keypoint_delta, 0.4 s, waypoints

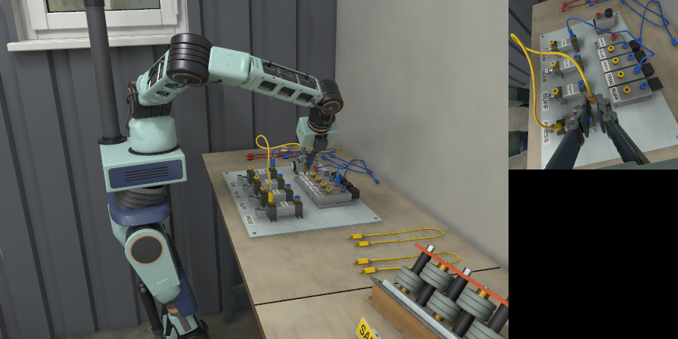R 139 444 1296, -12 81 58, 98 0 20, 13. Base. Camera 1454, -1 33 94, 100 3 0

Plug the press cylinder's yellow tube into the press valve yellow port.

R537561536498475528473474525
